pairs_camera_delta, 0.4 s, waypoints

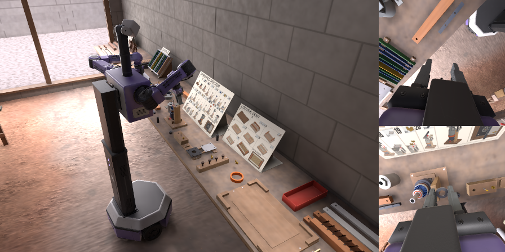R -75 -185 2043, 18 79 58, 45 46 -76, 29. L -426 -385 2308, 1 85 53, -49 46 -74, 48. Base. Camera 1131, -1 -85 -52

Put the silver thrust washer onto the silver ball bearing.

R: position x=-40 y=-40 z=+60 rotation rx=+1.7 ry=+1.0 rz=-1.5 grip=-29 | L: position x=+0 y=+0 z=+0 rotation rx=+0.0 ry=+0.0 rz=+0.0 | base forward=+0 left=+0 turn_left=+0.0
